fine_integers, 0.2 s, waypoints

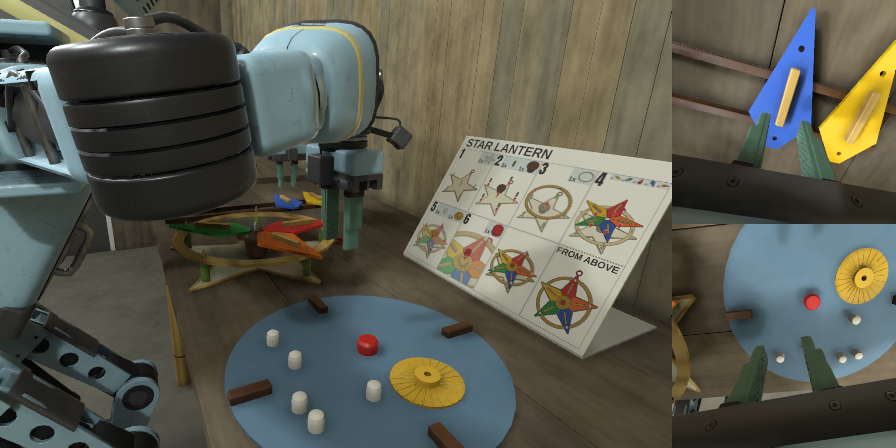R 427 -334 155, 0 -1 -100, 21 -98 1, 38. L 556 382 76, -1 0 -100, 99 12 -1, 31. Base. Camera 214 -819 338, 37 88 -30, 92 -38 3
42703,-33449,15504,31151,3343,-41,3802,55600,38228,7582,-20824,-23471,157,3075,0,0,0

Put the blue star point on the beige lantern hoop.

42719,-33475,15460,31150,3344,-51,3802,55762,38959,7582,-21259,-23046,0,3075,-15,-14,1
